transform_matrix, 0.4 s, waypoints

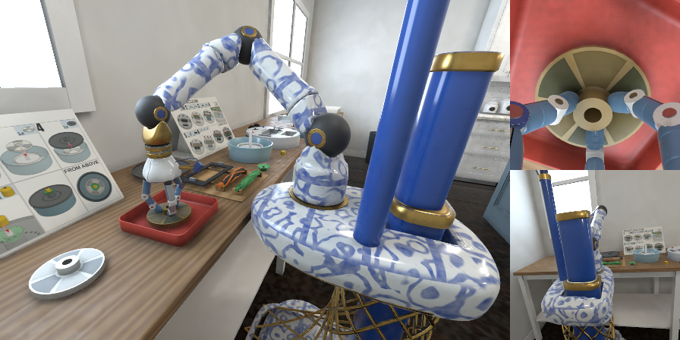R 424 190 35, -2 -2 -100, 0 100 -2, 29, tips 0 -25 146, 20 11 146, -17 10 146. Base. Camera 11 597 360, 35 -86 -36, -92 -39 4
matrix: -1.000 0.003 -0.017 0.424 0.004 1.000 -0.023 0.190 0.017 -0.023 -1.000 0.035; gripper: 0.029; thumb: 0.000 -0.025 0.146; index: 0.020 0.011 0.146; middle: -0.017 0.010 0.146
base: 0.000 0.000 0.000

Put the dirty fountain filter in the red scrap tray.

matrix: -1.000 0.004 -0.015 0.424 0.004 1.000 -0.022 0.190 0.014 -0.022 -1.000 0.032; gripper: 0.014; thumb: 0.000 -0.013 0.141; index: 0.007 0.001 0.139; middle: -0.005 0.003 0.140
